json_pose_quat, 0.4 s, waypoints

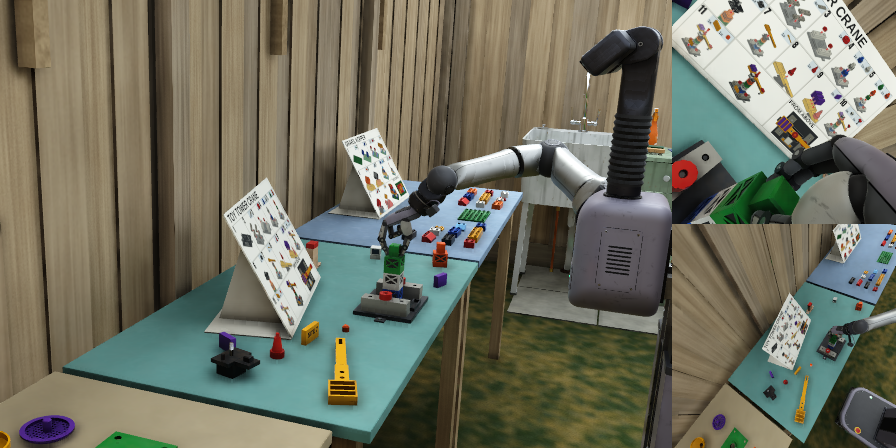R 530 -191 142, 1 1 -100, 100 5 1, 19, tips 14 22 104, 20 53 105, 6 53 105, -8 36 46. Base. Camera 95 1527 651, 31 -92 -25, -94 -33 4
{"arm": {"position": [0.530, -0.191, 0.142], "rotation": [0.002, 0.691, 0.723, 0.006], "gripper": 0.019, "thumb": [0.014, 0.022, 0.104], "index": [0.020, 0.053, 0.105], "middle": [0.006, 0.053, 0.105], "ring": [-0.008, 0.036, 0.046]}, "base": [0.000, 0.000, 0.000]}

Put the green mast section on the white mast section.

{"arm": {"position": [0.530, -0.192, 0.146], "rotation": [0.000, 0.691, 0.723, 0.001], "gripper": 0.004, "thumb": [0.015, 0.044, 0.096], "index": [0.018, 0.042, 0.101], "middle": [0.004, 0.041, 0.100]}}
